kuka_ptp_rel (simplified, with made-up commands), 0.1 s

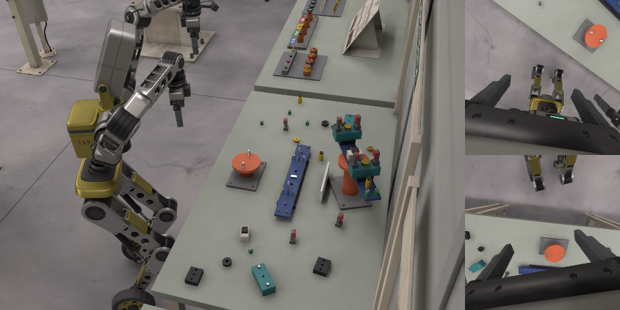R joints 154 34 -111 101 -37 99 -118, 313 -132 1182, 0 0 -100, 0 100 0, 110. L joints 162 10 -138 56 -21 115 -150, 376 141 1308, 1 0 -100, 0 -100 0, 110. Torso joints 346. Base. Camera 494 -1597 2206, 0 77 -64, 100 -4 -5

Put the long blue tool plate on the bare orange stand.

L: PTP_REL {A1 -0.06, A2 -0.03, A3 -0.01, A4 -0.07, A5 -0.01, A6 0.01, A7 -0.03}
SET_base({forward 25.3, left 0.0, turn_left -0.02})
